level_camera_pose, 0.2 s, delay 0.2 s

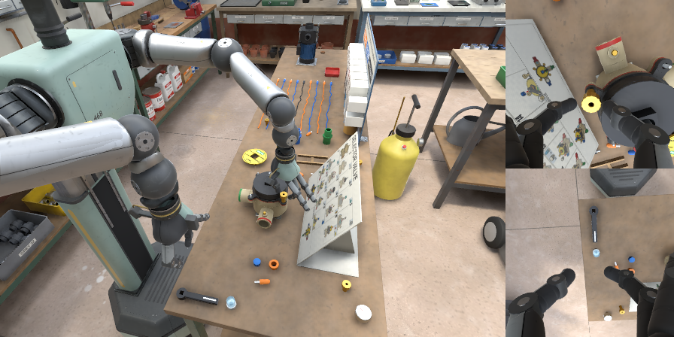R -188 565 372, 1 100 0, 22 -1 98, 36, tips 0 -28 145, 23 99 133, 0 26 147, -23 101 131. L 72 694 675, 1 100 -1, -76 1 65, 32, tips 0 25 144, 23 -102 129, 0 -24 146, -23 -100 131. Base. Camera 857, -3 65 76, 100 5 0
R453641343501600500522499598036t500500500i500500500m500500500r500500500 L518674419501600499424501565032t500500500i500500500m500500500r500500500 B500500500

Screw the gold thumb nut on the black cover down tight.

R453641343501600500522500598036i500504496m500501500r500502498 L518675419501600499400501501023t500496500m500505500r500498498
